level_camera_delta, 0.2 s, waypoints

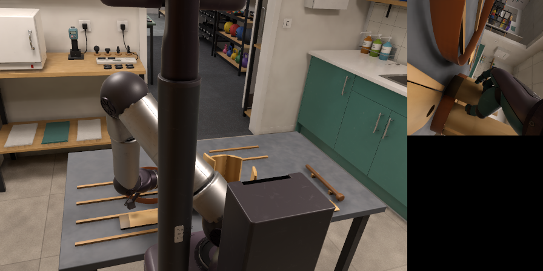R 5 659 878, 94 35 0, 0 0 100, 35, tips 15 14 125, 15 84 125, 6 44 65, -10 42 58, -22 41 52. Base. Camera 729, 3 47 88, 100 -7 0

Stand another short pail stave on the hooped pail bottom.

R500500500t500499500i500501500m500500500r500500500l501500501 B500500500
